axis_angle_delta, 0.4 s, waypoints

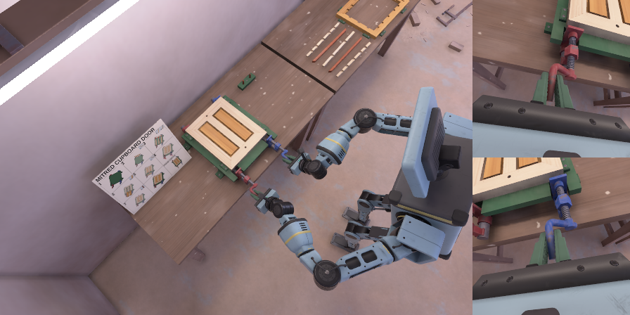R 620 84 915, 75 -16 -65, -21 -98 0, 13. L 670 324 915, 75 -16 -65, -21 -98 0, 13. Base. Camera 520 670 2360, 21 -30 -93, -86 -50 -3

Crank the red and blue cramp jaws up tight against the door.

right position: -1.2 -6.2 1.4; rotation: 0.09 -0.72 0.69 0.6; gripper: 1.1
left position: -1.1 -6.4 1.5; rotation: -0.30 -0.77 0.57 0.6; gripper: 1.1
base: 0.0 0.0 0.1
